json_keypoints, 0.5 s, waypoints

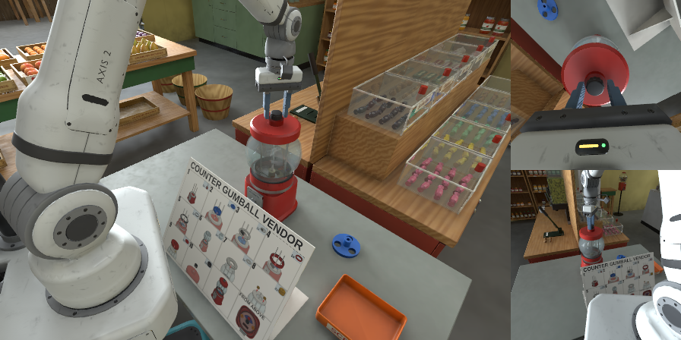R 539 245 367, 0 0 -100, -97 23 0, 42. Base. Camera 191 -361 722, 34 70 -63, 91 -42 2
{"arm": {"points": [538.8, 245.1, 486.9, 569.0, 238.4, 366.9, 508.8, 252.5, 366.9]}, "base": [0.0, 0.0, 0.000]}

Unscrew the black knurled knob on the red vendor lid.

{"arm": {"points": [539.1, 244.9, 486.2, 546.5, 236.8, 366.2, 532.0, 254.4, 366.3]}, "base": [0.1, 0.0, 0.000]}
